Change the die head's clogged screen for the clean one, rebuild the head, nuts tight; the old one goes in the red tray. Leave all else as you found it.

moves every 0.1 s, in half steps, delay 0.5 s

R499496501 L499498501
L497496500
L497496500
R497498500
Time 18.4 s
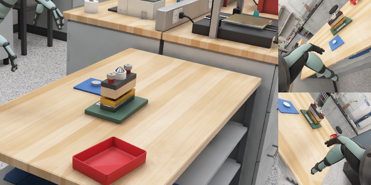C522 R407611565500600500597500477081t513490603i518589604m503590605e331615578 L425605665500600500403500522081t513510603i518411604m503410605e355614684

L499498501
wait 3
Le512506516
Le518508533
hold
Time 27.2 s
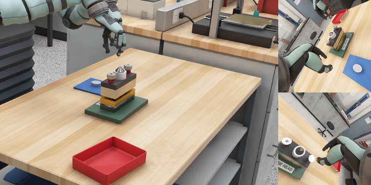C522 R490601581500600499584500446021t513516604i513563605m505537562e402574567 L488604635500600501444499583021t513484604i513438605m505463562e445604704

R497512500 L520492448499536499500
R497512500 L519492450499536499500
R497510500 L518494451499538499500e530440462
R497510503 L516500455499538499500
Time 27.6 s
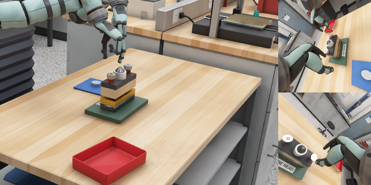C522 R490606581500600500584500446027t513512605i513567606m505537562e401576567 L493603624499600501471499596026t513488605i513434606m505463563e452596697

R497508503 L518508462497532500500
R497506500 L513522468497522500500
R497506500 L506532479499512499500
R497504500 L501534490500506497500
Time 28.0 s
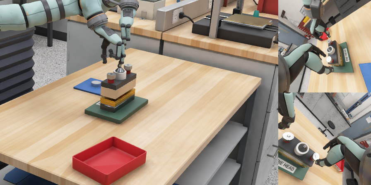C522 R490609580500600500584500446027t512512605i513567605m505537562e400577567 L498603613500600501499499600027t512488605i513434606m505463563e458584688

R499500501 L500526497
L499512501
L497500503
hold
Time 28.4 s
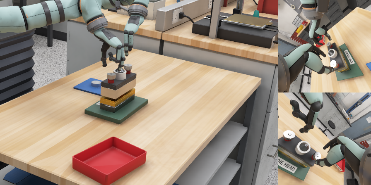C522 R490611580500600500584500446027t512512605i513567605m505537562e400578568 L502608605499600500517500599027t512488605i513434606m505463563e459576680

hold
hold
hold
hold
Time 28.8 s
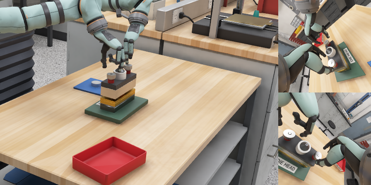C522 R490612580500600500584500446027t512512605i513567605m505537562e400578568 L502612605500600500518500598027t512488605i513434606m505463563e459576679

L496494504
L494492503
L494494503
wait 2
R496500502t500502500i500499500 L499498501t500498500i500501500
R497510500t500506500i500495500 L499508501t500494500i500505500
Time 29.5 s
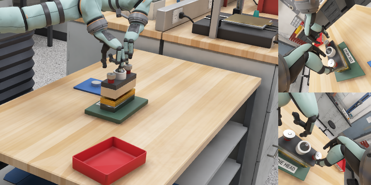C522 R490612580500600500584500446027t512512605i513567605m505537562e400578568 L502612605500600500518500598027t512488605i513434606m505463563e458576679

R497520500 L499520501
R497520500t500506500i500495500 L499522501t500494500i500505500
R497518500t500505500i500494500 L499518501t500495500i500506500
R497514500t500505500i500494500 L499512501t500495500i500506500
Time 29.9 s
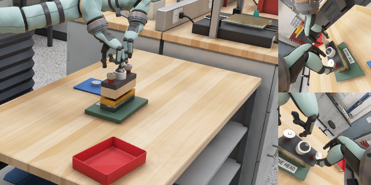C522 R490612580500600500584500446027t512512605i513567605m505537562e400578568 L502612605500600500518500598027t512488605i513434606m505463563e458576679

R499506501t500506500i500494500 L497506500t500494500i500506500
R497500503t500501500i500494500 Lt500494500i500506500
Rt501510497i501491497m500500499 L497498503t500495499i500505499
Rt502519494i503481494m500500497 Lt501485495i502514495m500500498
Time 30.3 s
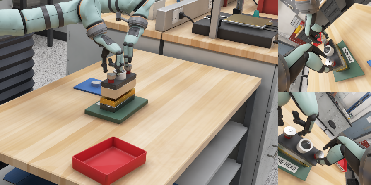C522 R490616580500600500584500446018t513518605i513561606m505537562e399580568 L502616605500600500518500598018t513482605i513439606m505463562e458577679

R499498501500494500500t502526490i504474489 L499498501500492500500t503476491i504523491m500500497
R499498501500458500500i504475490m500500497 L499498501500458500500t502474490i504525490
R499498501500420500500t502525490i502475489m500500497 L497496503500422500500t503473490m500500497e492552547
R497496503500406500500t506525491i499476490 L496496502500406500500m500500497e499538551
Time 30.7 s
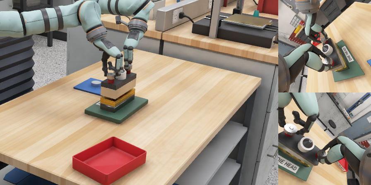C522 R489618580500600499584500446014t513521605i512558606m505536562e399581569 L502618605500600500518500598013t512479605i513444606m505463562e458577679

R497496500501404501500t508525491m500500497 L496498502500402500500t507474490i500525489
R497496500503402500500 L496498502499402501500t509474490m500500497e492514503
R499496499501402499500 L496498502499402501500e500494489
R499496499500402500500m500500498 L499498501500404500500e500480470
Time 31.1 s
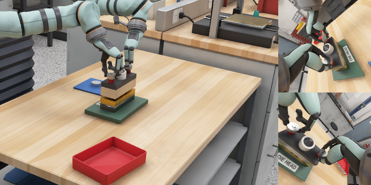C522 R489618580500600499594500466010t509524604i517555605m505537559e396579564 L503618605500600501495499600010t511477604i516445606m505463560e456584684

R497498500500408500500 L499496501500410500500t509474490i503524490m500500498
R497498503501444499500t500525490m500500498 L497498503501442499500e487488461
R497496503501480499500 L497498500501480499500
Lm500499498
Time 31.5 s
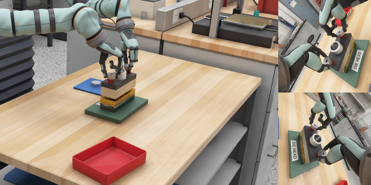C522 R489618580500600500592500538011t514523605i512556605m505537556e397575562 L502618605499600500429499570010t509477604i515445605m505463556e456587687

Rm500501499
Rt500519493i503481493 Lt503479493i503518494m500499499
R497500503t500507498i501493498 L497500500t501493498i501506498m500501501
Rt500499500i500501500m500499501 L497502500t500501500i500499500m500501501
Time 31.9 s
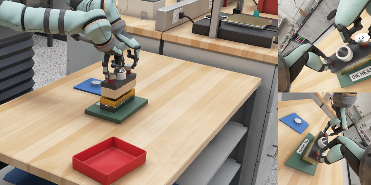C522 R490618580500600501561499580011t515523605i512556605m506537554e406570570 L502618605500600500403500525010t513477605i512445605m505463554e454585681

R496500502i500502500 Lt500501500i500499500
R497500500500502500500t501499500i500502500 L497500500499502501500t501502500i500499500
R497500500500516500500t500499500i500502500 L499500501500516500500t500502500i500499500
R493498502499530501500t500494500i500505500m500500501 L497500506500530500500t500506500i500495500m500500502
R476498502499536501500t498489500i500510500m500500504 L489498517500536500500t500511500i500489500m500500505
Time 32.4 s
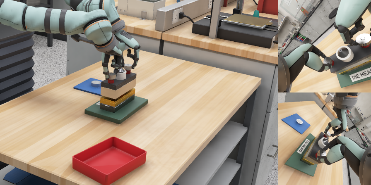C522 R490618580501600501560499580013t514522604i512556605m505538553e406570570 L502618605500600500403500525012t513478605i512444605m506463553e454585681

R460496502500538500500m500500505 L486496530500538500500m500501506
R455496499501536499500m500500505 L486496533499536501500t500506500m500500505
R457496496501536499500t499498500i501501500m500500505 L487496532499536501500m500500504
R467498489500538500500 L488496527500538500500i501501500
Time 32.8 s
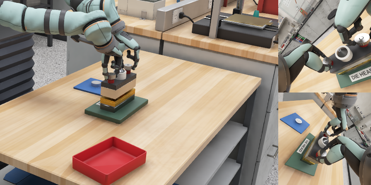C522 R490619580500600500567500575015t515520605i512559605m506536554e402572567 L502619605500600500405500533015t513481605i512442605m506463553e455585684

R475498483500538500500i500495500 L485496522500538500500i501502500m500500502
R486498479500538500500i499494500 L485496516501536501500i502503500
R500498476500536500500 L486498509501534501500i502504500
R515500478501526501500i497499500 L484498499499526501500
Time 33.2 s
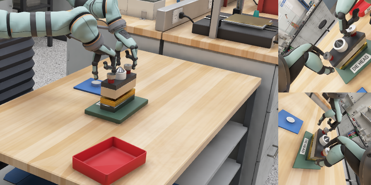C522 R482619580500600500585500553032t513510605i513573605m506536559e389577556 L500619611500600500418500558031t513490605i512429605m506464560e458588695

R526502486500516503500 L483500492500514500500i502502500
R532504497i497505500 L487500485501506501500
R532504510i498509500 L491498481i501499501
R525502526i499511500 L496498480i500498501
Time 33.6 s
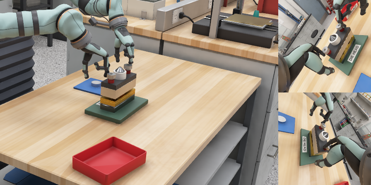C522 R478618578501600500596499527029t513510605i515566605m506536562e384578553 L498618616500600500438500578031t513491605i512430605m505464562e460588703

R513498536i500511500 L503498481i499496500
R496496540 L511496485
R480494533 L514494488
R471496517i502497501 L520494494i498496500
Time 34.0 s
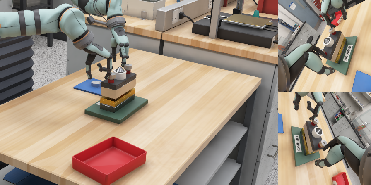C522 R483618575501600501599499517026t513510605i512560605m506536562e389577556 L494618613500600500446500584029t513491605i514435605m505464562e459588701

R472498501500500500500i502495501 L527496500
R476500491i501493501 L529498510i497496500
R478500483i500491500 L525498520i497500499
R486498477i499491500 L513496528i498503500
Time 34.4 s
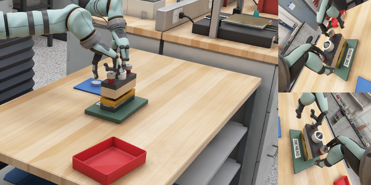C522 R484619581500600500599500517033t513510605i511575605m506536562e390578557 L495619608499600500446499584029t513491605i514434605m505464562e460586697

R494498471i497492499 L501496531i499505500
R506498470 L488498527
R516500474 L480498519i501506500
R525500485i497504500 L475498510500500500500i502506500
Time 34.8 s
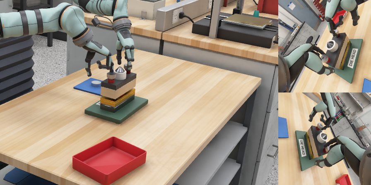C522 R479619582501600501598499518033t513510605i515574606m506536562e385579554 L500618608499600500446500584033t513491605i513426605m505464562e461585696

R530500497i498508500 L470498503i502506500
R529498510i498512501 L471498493i502503500
R525498520i499514501 L478498485i502500500
R517498529i500512500 L488498478i502498500
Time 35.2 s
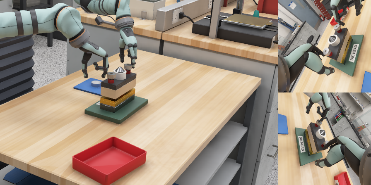C522 R478618577501600500598499518026t513510605i514561605m506536562e385578553 L500618615500600500445500584032t513491605i510428605m505464562e461587702

R506498535i501507500 L496498475i501496501
R491496530 L508498477i501494501
R480496522i502499500 L516498479i500492501
R475498510i501497500 L523498486i499490500
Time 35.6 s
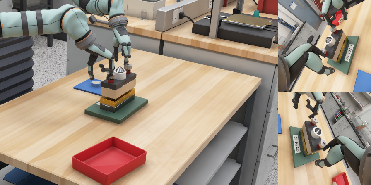C522 R484618575500600500599499517027t513510605i511564605m506536562e390577556 L495618614500600500445500584028t513491605i512436605m506464562e460588702

R475498501i501495500 L528498496i498490500
R474498493i500492501 L529498510i498491500
R477498484i499490501 L524498522
R483498477i499490500 L511496526i498501500
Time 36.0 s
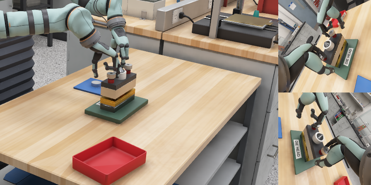C522 R484618582500600500599500517033t513510605i512575605m506536562e390578557 L495618609500600500446500584027t513490605i515438605m506464562e460586697

R492498471i497491500 L500496524i498503499
R498498476i497495499 L496498513i498505499
R500500489 L497498503i500506500
Ri498502500 Li501507500
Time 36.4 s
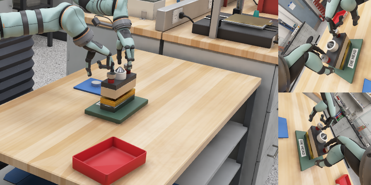C522 R479618582501600501598499518033t513510605i515575605m506536562e385579554 L501618609500600500446500584033t513490605i514426606m506464562e461585697

Ri499503500 Li502507501
Ri499504500 Li502507500
Ri499505500 Li502508500
Ri500506500 Li502508500
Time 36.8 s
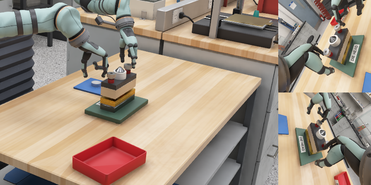C522 R477618578501600500598499518027t513510605i513563605m506536562e384578552 L501618613500600500446500584033t513491605i511425604m506464562e461586700

Ri500507500 Li502508500
hold
Ri501508500
hold
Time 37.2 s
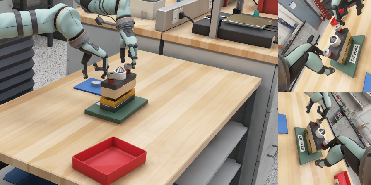C522 R477619577500600500599500517027t513510605i512564605m506536562e384578552 L502618613500600500445500584032t513491605i511429605m506464562e461586700

Ri501509500
Li503505501
R503496503i501510500 L494498503
R510496495 L486498512
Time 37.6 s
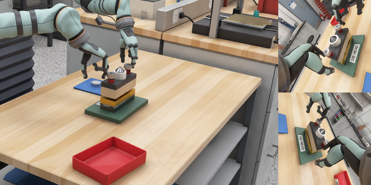C522 R477619577500600500599500517028t513510605i512565605m506536562e384578552 L502618613500600500445500584030t513491605i512432605m506464562e461586700

R517496491i500510500 L478500518
R525496493i499512500 L472500513
R533498500i499514500 L472500501
R535498513i500516499 L477502492i502499500
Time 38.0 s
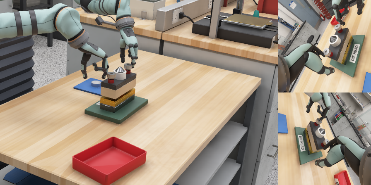C522 R477619577500600500599500517028t513510605i513566605m506536562e384578552 L502618613500600500445500584030t513490605i512432605m506464562e461586700

R527500524 L484500485i500497500
R514496529 L491498481i500495500
R501494528i501496500 L496496475i499493500
R487496523i500491501 L506496473i499491500
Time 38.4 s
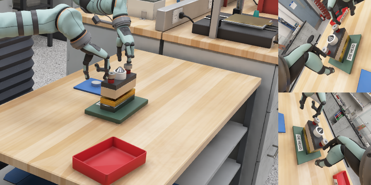C522 R480618575500600500599500517028t513510605i512564606m506536562e387577554 L497618616500600500445501584027t513490605i514437606m506464562e460588703

R479498516i500491501 L517498475i498489500
R476500508 L526500486i498489499
R473498500i500492500 L530498500i498490499
R473498491i499492500 L528496514i497494499
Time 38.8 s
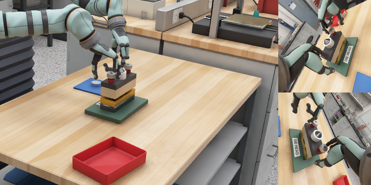C522 R485618580500600500599500517035t513510605i513579605m506536562e391577557 L495618612500600500445500584026t513490605i515439605m506464562e459588700

R477498484i499491500 L519494520
R485496475i498493499 L507496525i498501500
R493496469 L497496527i500503501
R506498470i497499499 L490498523i501505501
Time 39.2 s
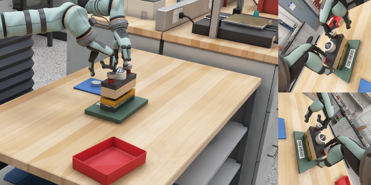C522 R481618583501600500598499517033t513510605i514575606m506536562e388578555 L498618607500600500446500584031t513490605i514429605m506464562e460585695

R517500478i498502500 L482498519i502507501
R525500488i498504501 L474498511i502507501
R528498499i499507501 L470498503i503508500
R526498510i499510501 L470498491
